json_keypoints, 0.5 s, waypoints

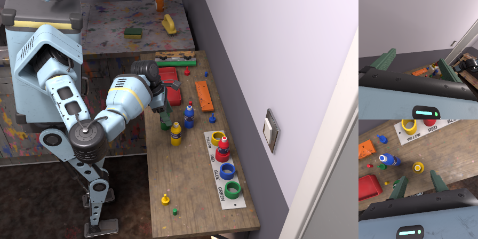R 371 -358 1041, 35 -10 -93, -25 -97 1, 61. L 472 211 1312, 67 -73 -11, -72 -68 13, 110. Base. Camera 178 -1293 1898, 18 72 -68, 97 -24 0
{"right": {"points": [329.6, -346.7, 1153.3, 381.3, -319.2, 1041.1, 360.9, -397.2, 1041.5]}, "left": {"points": [391.2, 298.5, 1325.2, 425.5, 166.5, 1321.0, 518.8, 255.3, 1303.6]}, "base": [0.0, 0.0, 0.000]}

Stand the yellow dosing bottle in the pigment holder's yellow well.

{"right": {"points": [353.5, -354.4, 1080.1, 404.5, -326.5, 967.6, 384.1, -404.5, 967.9]}, "left": {"points": [391.4, 298.3, 1325.5, 425.7, 166.3, 1321.3, 519.0, 255.1, 1303.9]}}
